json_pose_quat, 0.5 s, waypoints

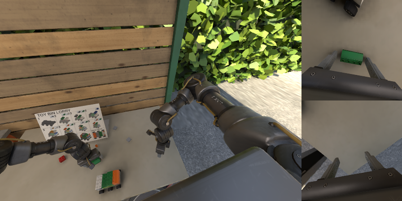R 339 -169 151, 0 0 -100, 82 -58 0, 78. L 454 273 21, 0 0 -100, -22 97 0, 86. Base. Camera 128 -27 815, 68 -24 -70, -33 -94 0
{"right": {"position": [0.339, -0.169, 0.151], "rotation": [0.001, 0.888, 0.461, 0.001], "gripper": 0.078}, "left": {"position": [0.454, 0.273, 0.021], "rotation": [0.000, -0.112, 0.994, 0.000], "gripper": 0.086}, "base": [0.000, 0.000, 0.000]}

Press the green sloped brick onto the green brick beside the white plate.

{"left": {"position": [0.454, 0.273, 0.014], "rotation": [0.001, -0.114, 0.993, -0.001]}}
